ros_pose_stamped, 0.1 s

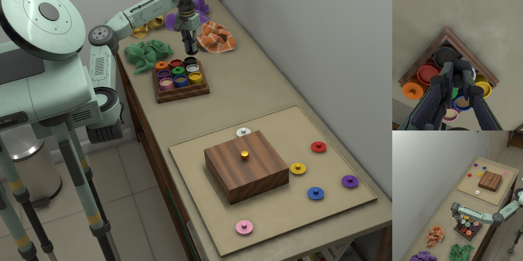R 656 420 146, 0 -1 -100, 59 -81 0, 14. Base. Camera 214 -1371 1290, 17 74 -65, 94 -32 -12
pose: {position: {x: 0.6561, y: 0.4202, z: 0.1462}, orientation: {x: 0.951, y: 0.310, z: -0.003, w: 0.003}}
gripper: {position: 0.0136}
base: {forward: 0.0000, left: 0.0000, turn_left: 0.000}

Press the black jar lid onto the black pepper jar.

pose: {position: {x: 0.6491, y: 0.4442, z: 0.1335}, orientation: {x: 0.951, y: 0.310, z: -0.001, w: -0.001}}
gripper: {position: 0.0003}
